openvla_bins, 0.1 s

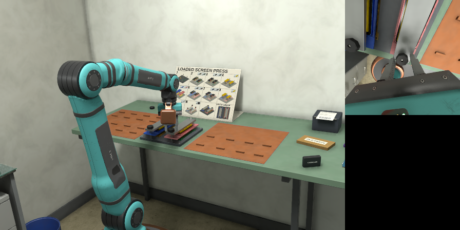R -6 64 1718, 6 95 32, 100 -5 -5, 39. Base. Camera 683, -7 -95 -32

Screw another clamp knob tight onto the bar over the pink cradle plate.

128 128 128 126 89 114 91 128 128 128
